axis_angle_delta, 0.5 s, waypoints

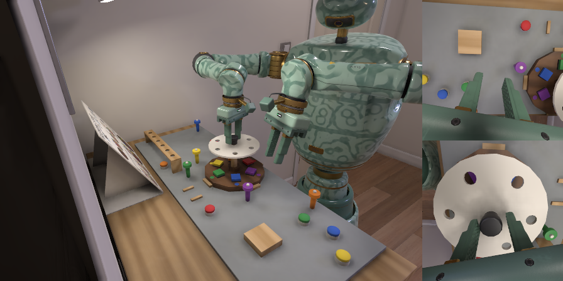R 439 -168 161, 1 -1 -100, 100 7 1, 41. L 529 58 217, 26 -11 -96, -38 -93 0, 31. Base. Camera 1019 376 550, -59 -67 -45, -73 68 -5

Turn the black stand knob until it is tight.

right position: -0.1 0.0 0.0; rotation: 0.00 0.01 1.00 63.4
left position: 0.0 0.0 0.0
base: 0.0 0.0 0.0
